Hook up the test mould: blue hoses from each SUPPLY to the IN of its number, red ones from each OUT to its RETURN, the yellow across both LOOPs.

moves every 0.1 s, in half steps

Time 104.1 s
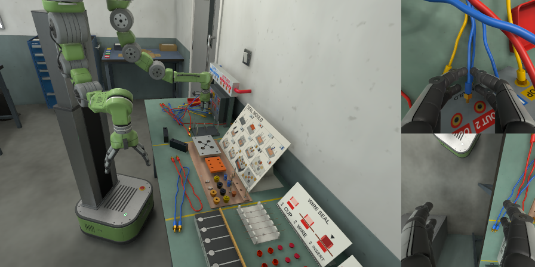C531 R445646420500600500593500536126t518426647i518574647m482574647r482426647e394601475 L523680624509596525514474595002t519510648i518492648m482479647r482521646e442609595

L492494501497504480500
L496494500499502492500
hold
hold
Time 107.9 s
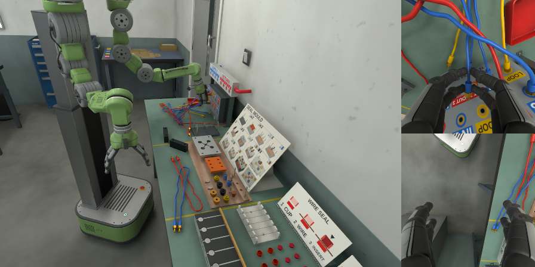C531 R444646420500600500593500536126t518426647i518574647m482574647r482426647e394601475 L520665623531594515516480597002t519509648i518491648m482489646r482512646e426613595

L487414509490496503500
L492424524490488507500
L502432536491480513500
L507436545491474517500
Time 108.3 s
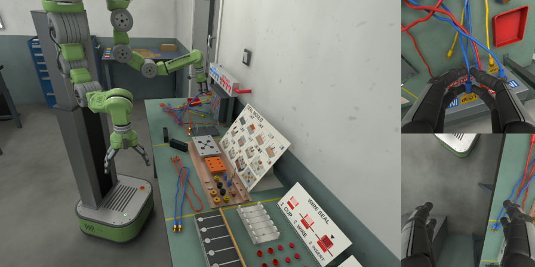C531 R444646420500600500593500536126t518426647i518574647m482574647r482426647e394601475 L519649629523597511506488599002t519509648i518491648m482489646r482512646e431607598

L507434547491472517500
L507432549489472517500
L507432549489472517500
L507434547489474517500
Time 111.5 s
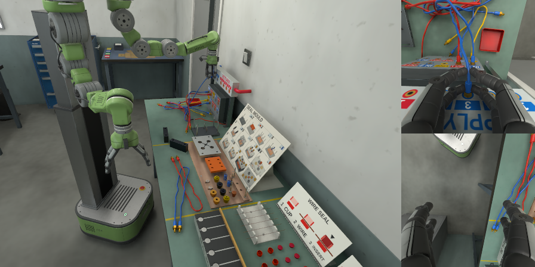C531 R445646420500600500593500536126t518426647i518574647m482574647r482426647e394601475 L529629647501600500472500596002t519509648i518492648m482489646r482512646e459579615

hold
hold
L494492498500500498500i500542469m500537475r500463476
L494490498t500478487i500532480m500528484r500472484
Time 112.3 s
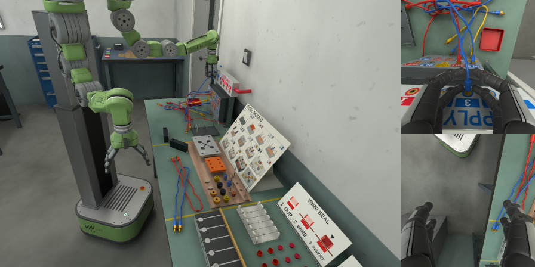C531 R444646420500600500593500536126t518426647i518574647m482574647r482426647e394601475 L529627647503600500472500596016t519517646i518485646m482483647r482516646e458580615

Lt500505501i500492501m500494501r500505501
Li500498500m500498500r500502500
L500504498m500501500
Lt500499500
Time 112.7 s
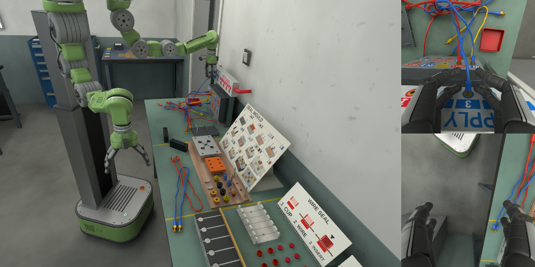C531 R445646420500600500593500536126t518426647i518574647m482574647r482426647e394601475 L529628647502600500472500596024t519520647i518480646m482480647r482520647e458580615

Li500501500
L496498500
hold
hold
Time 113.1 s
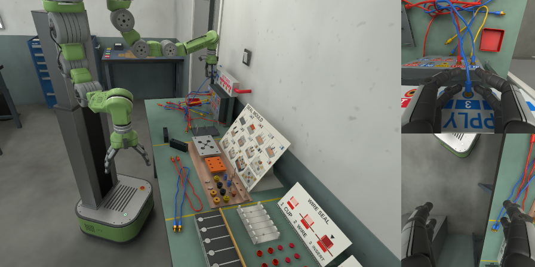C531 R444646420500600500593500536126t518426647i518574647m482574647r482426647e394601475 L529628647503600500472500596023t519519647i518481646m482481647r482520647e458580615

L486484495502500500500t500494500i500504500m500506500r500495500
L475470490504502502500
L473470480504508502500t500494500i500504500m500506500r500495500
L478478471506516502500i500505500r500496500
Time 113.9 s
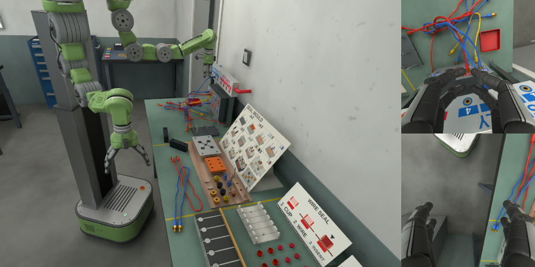C531 R445646420500600500593500536126t518426647i518574647m482574647r482426647e394601475 L522626636502600507500493600008t518512647i518488646m482488647r482512646e452584607

L476560460508526503500
L478568465508522503500
L480572467508522501500
L482574469508522499500
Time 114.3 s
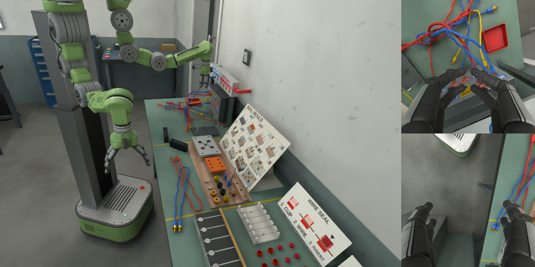C531 R444646420500600500593500536126t518426647i518574647m482574647r482426647e394601475 L518641628502599513518487597008t519512647i518488646m482488646r482513647e445596601

L480584467510524499500
L478594465510526501500
L480598465510526499500
L482598471510522499500
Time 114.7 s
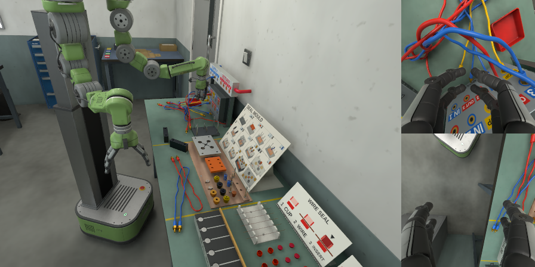C531 R444646420500600500593500536126t518426647i518574647m482574647r482426647e394601475 L514662620505598520536479591008t519512647i518488646m482488646r482513647e436607595

L485596483506516498500
L490588495500510498500
L494566502500506498500
L496542502500504500500
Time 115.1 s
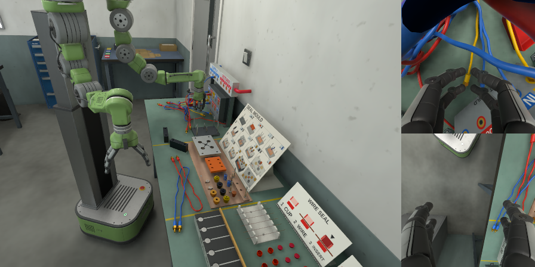C531 R444646420500600500593500536126t518426647i518574647m482574647r482426647e394601475 L513679619507597521543478588008t519512647i518488646m482488646r482513647e432613594

L498520502
hold
L498498500500500498500
hold
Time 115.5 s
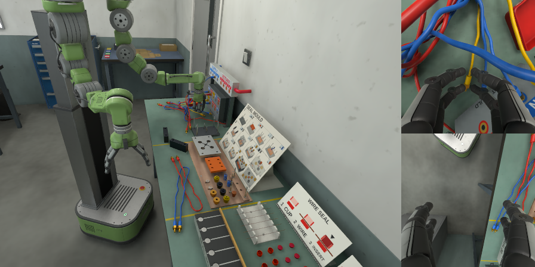C531 R444646420500600500593500536126t518426647i518574647m482574647r482426647e394601475 L513681619507597521543478587008t519512647i518488646m482488646r482513647e432613594

L498500500t500501500i500499500m500499500
L502514504502502502500
L504528506502502506500
L504530504
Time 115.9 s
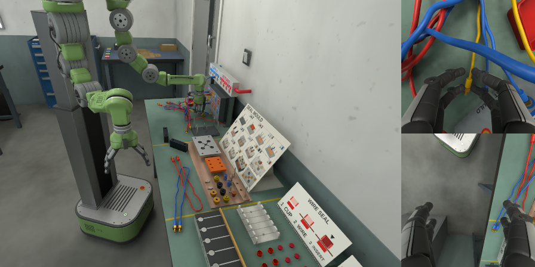C531 R444646420500600500593500536126t518426647i518574647m482574647r482426647e394601475 L513685620505597522545478587010t519513647i518487646m482487647r482513647e434613594

L502524504
L500514504
hold
hold
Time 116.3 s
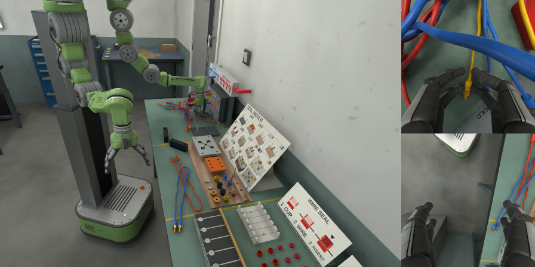C531 R444646420500600500593500536126t518426647i518574647m482574647r482426647e394601475 L514688620505597522545478587010t519513647i518487646m482487647r482513647e435613594

Lr500501500
hold
L498500500
hold
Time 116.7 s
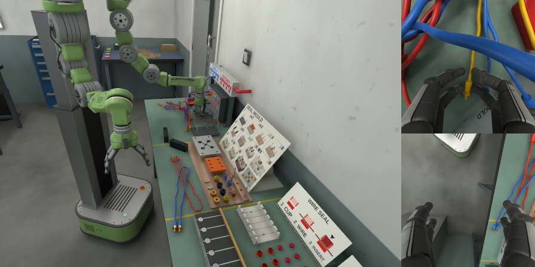C531 R445646420500600500593500536126t518426647i518574647m482574647r482426647e394601475 L514688620505597522545478587010t519513647i518487646m482487647r482514647e435613594

L498498502
Lr500499500
hold
hold
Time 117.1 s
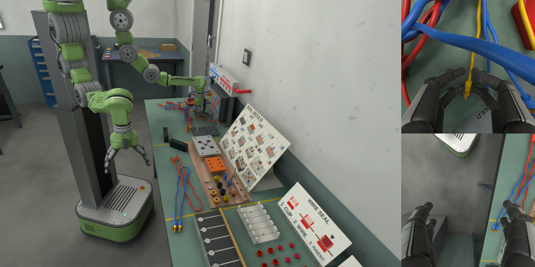C531 R444646420500600500593500536126t518426647i518574647m482574647r482426647e394601475 L514688620505597522545478587010t519513647i518487646m482487647r482513647e435613594

L492498494500506500500
L485498487500514500500
L481498485500516500500
L481498487500516498500
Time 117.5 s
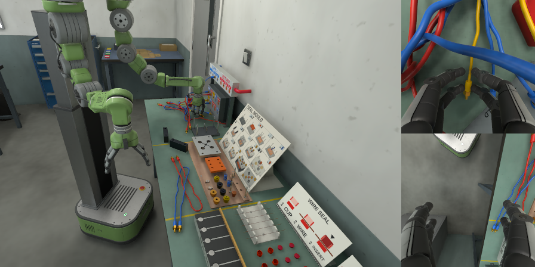C531 R445646420500600500593500536126t518426647i518574647m482574647r482426647e394601475 L511687618507597521553478582010t519513647i518487646m482487647r482513647e432614593

L481498487500514498500
L483500489500512500500
L488500493500508500500
hold
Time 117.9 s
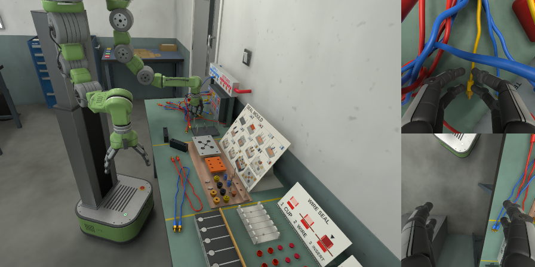C531 R444646420500600500593500536126t518426647i518574647m482574647r482426647e394601475 L508687616509597521559478578010t519513647i518487646m482487647r482514647e427616592

hold
L498502502
L498500502
L498484502
L502468498500498500500
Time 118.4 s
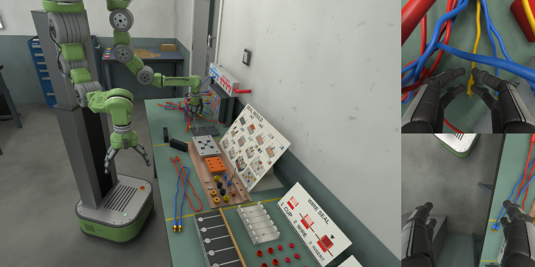C531 R444646420500600500593500536126t518426647i518574647m482574647r482426647e394601475 L508686616509597521559478578010t519513647i518487646m482487647r482513647e427616592

L523464491500488500500
L541472485500476500500
L553482479500468498500
L555492481498466498500
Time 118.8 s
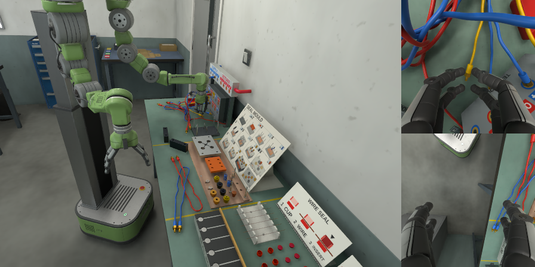C531 R444646420500600500593500536126t518426647i518574647m482574647r482426647e394601475 L516680613506597522546478586010t519513647i518487646m482487647r482513647e436612592

L544496503498466498500
L526500526500466498500
L511502545500466498500
L505504554498470498500
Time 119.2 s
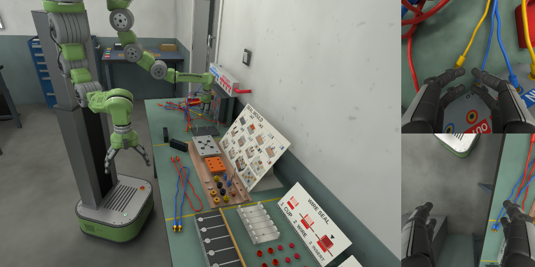C531 R445646420500600500593500536126t518426647i518574647m482574647r482426647e394601475 L523681619500597523519478596010t519513647i518487646m482487647r482513647e447606594

L503504548498482498500
L504500538
L501500520
hold
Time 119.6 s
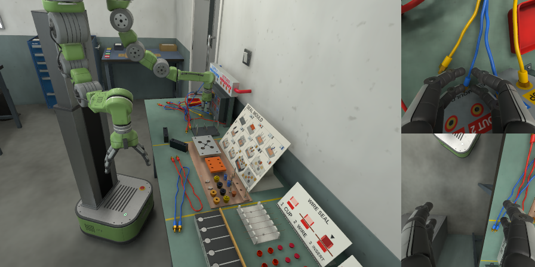C531 R445646420500600500593500536126t518426647i518574647m482574647r482426647e394601475 L524681625500598522513478597010t519513647i518487646m482487647r482513647e450605598

hold
hold
hold
hold
L498496500
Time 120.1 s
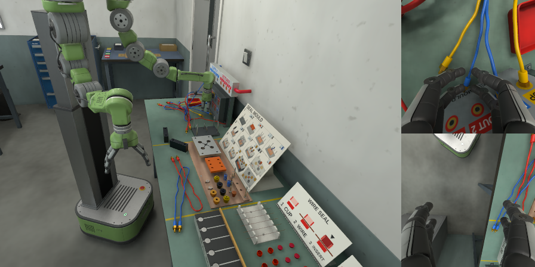C531 R444646420500600500593500536126t518426647i518574647m482574647r482426647e394601475 L524681625500598522514478597010t519513647i518487646m482487647r482513647e450605598

Le504504500
hold
hold
hold
L498508502500502500500
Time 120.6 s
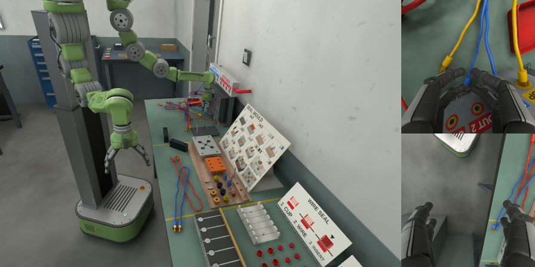C531 R444646420500600500593500536126t518426647i518574647m482574647r482426647e394601475 L524681625500598522514478597010t519513647i518487646m482487647r482513647e449605598

L500518504500504500500
L500524504500506500500
L502524504
L500520504500502500500
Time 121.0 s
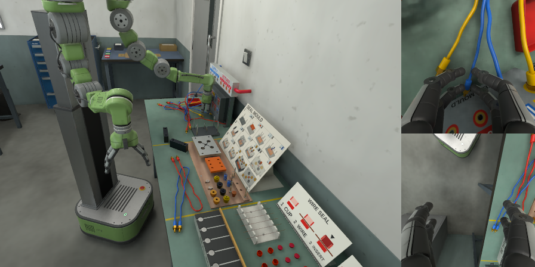C531 R444646420500600500593500536126t518426647i518574647m482574647r482426647e394601475 L525686626500598522517478596010t519513647i518487646m482487647r482513647e451605598

L500514504
L498510504
L498506502
hold
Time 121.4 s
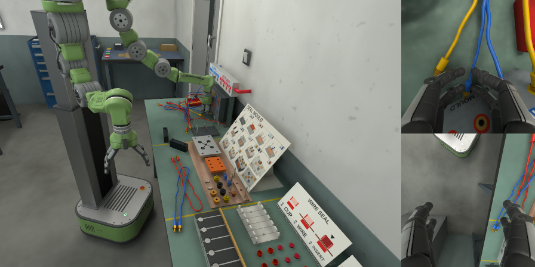C531 R444646419500600500593500536126t518426647i518574647m482574647r482426647e394601475 L525687626501597523517477596010t519514647i518487646m482487647r482513647e452604598

hold
hold
L498504494490504501500
L497504484482506503500t499499499
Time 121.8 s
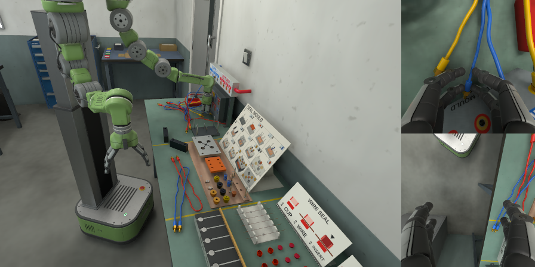C531 R444646419500600500593500536126t518426647i518574647m482574647r482426647e394601475 L525687626500598521518479596011t519514647i518487646m482487647r482513647e452604599

L497504482480506505500
L497504484482506505500
L497500490488504501500
Lt501500500
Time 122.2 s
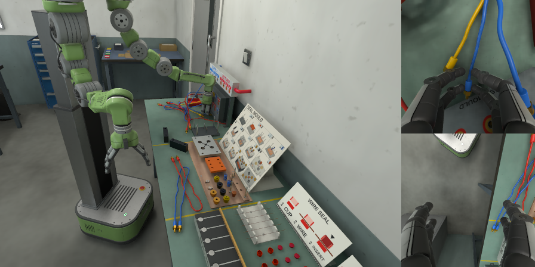C531 R445646420500600500593500536126t518426647i518574647m482574647r482426647e394601475 L525688622499600509522491597010t518513646i518487646m482487647r482514647e453603600

Lt501500501
hold
hold
hold
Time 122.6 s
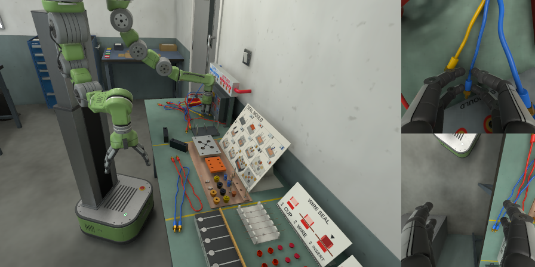C531 R444646420500600500593500536126t518426647i518574647m482574647r482426647e394601475 L525688622499600509522492597010t519513647i518487646m482487647r482514647e453603600

L497500508496504502500t500503500i500497500m500498500r500502500
L495500514492506501500
L495504514492506499500i500498500m500498500
L495508512492506499500
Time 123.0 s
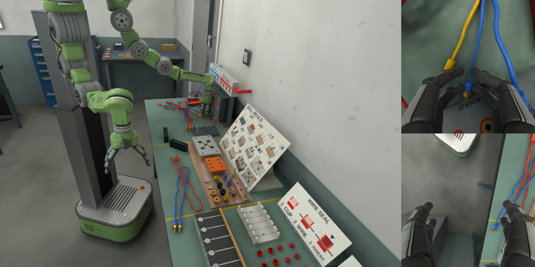C531 R444646419500600500593500536126t518426647i518574647m482574647r482426647e394601475 L524689623499600505525496597013t519514647i518485646m482485647r482515647e454602602

L495512510492502499500
L495514508494500500500t500502500
L495514508494500502500t500503500
hold
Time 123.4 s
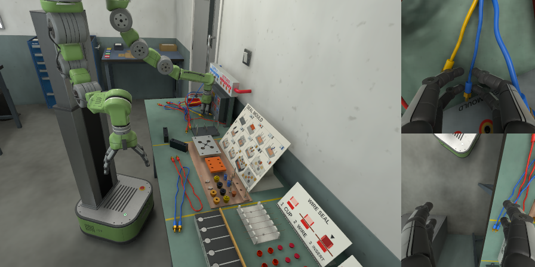C531 R444646419500600500593500536126t518426647i518574647m482574647r482426647e394601475 L524689624499600502526498596013t519514646i518485646m482485646r482515647e455601603

L495514508t499504500
hold
L495514508t500500501i500502500m500501501r500498500
Lt500497501i500504500m500503501r500495500
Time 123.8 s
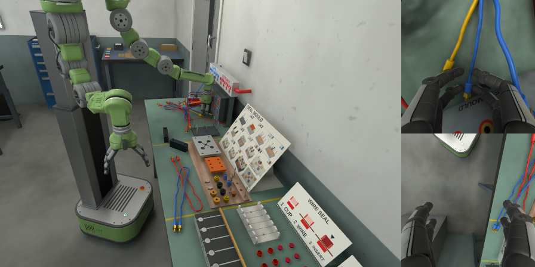C531 R444646419500600500593500536126t518426647i518574647m482574647r482426647e394601475 L524689624499600502526498596013t518514646i518485646m482485646r482515646e455601604

hold
Lt500495500i500504500m500504500r500495500
Lt500495500i500504500m500502500r500495500
Lt500495500i500504500m500501500r500500499
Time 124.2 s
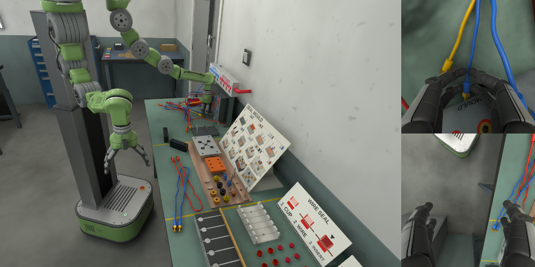C531 R444646419500600500593500536126t518426647i518574647m482574647r482426647e394601475 L525689624499600502527499596003t518508647i518489646m482484647r482511647e455601604

L494516506498500502500t500495500i500504500m500501500r500501500
Lt500494500i500505500m500501500
Lm500501500
Lt500494499i500506499
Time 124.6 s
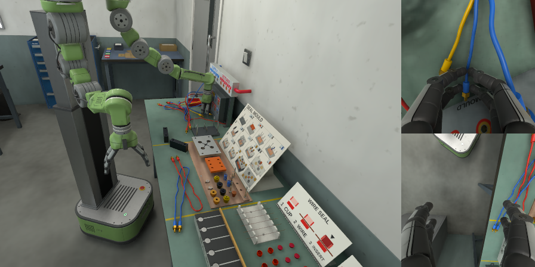C531 R444646419500600500593500536126t518426647i518574647m482574647r482426647e394601475 L525689625499600502527498596000t518506648i518490648m482483647r482510647e456601604

Lt500496499i500507499m500501500
Li500508499
Li500503499r500499500
Lt500485493i500518491m500517493r500485493
